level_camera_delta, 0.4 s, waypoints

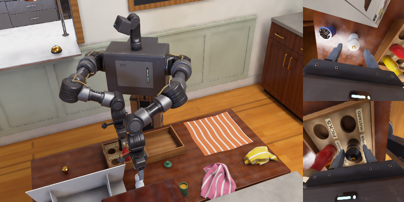R -217 1195 1311, 0 100 0, -32 0 95, 54. L -113 1152 1048, 0 100 0, -36 0 93, 66. Base. Camera 1272, -3 57 82, 100 4 0

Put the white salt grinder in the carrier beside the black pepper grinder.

L499551499500500500500 B500500500
